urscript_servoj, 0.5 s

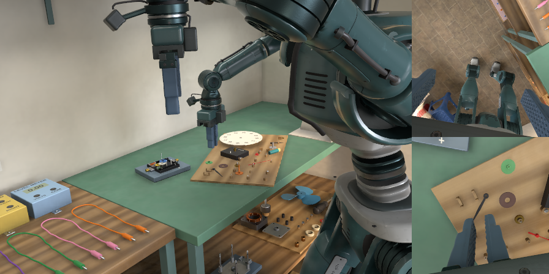R joints 40 96 -64 113 84 -66 49, 313 -469 109, 1 -1 -100, -49 -87 0, 14. L joints 126 38 -98 105 -59 97 -114, 392 140 410, 0 0 -100, 0 -100 0, 110. Torso joints 448. Base. Camera 352 837 571, -1 -95 -32, -100 3 -5
servoj([0.6988, 1.6772, -1.1220, 1.9752, 1.4680, -1.1495, 0.8552]) # right
rq_move(223) # right
servoj([2.2034, 0.6682, -1.7145, 1.8303, -1.0279, 1.6906, -1.9824]) # left
rq_move(0) # left
set_torso([0.448])
set_base([0.000, 0.000, 0.0000])

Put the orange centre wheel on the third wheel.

servoj([0.6509, 1.7946, -1.3424, 2.1776, 1.3089, -0.9156, 0.8152]) # right
servoj([2.2046, 0.6678, -1.7140, 1.8297, -1.0276, 1.6914, -1.9824]) # left
set_base([0.000, 0.000, -0.0001])
